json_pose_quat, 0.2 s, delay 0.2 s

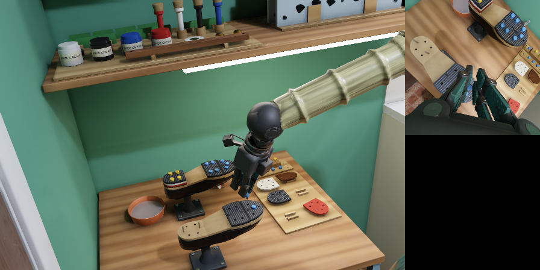R 569 189 202, 33 17 -93, 47 -88 0, 11. Base. Camera -201 464 792, 86 -20 -46, -28 -96 -10
{"arm": {"position": [0.569, 0.189, 0.202], "rotation": [0.044, -0.954, -0.236, -0.182], "gripper": 0.011}, "base": [0.000, 0.000, 0.000]}

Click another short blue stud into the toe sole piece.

{"arm": {"position": [0.570, 0.188, 0.197], "rotation": [0.045, -0.954, -0.236, -0.182], "gripper": 0.000}}
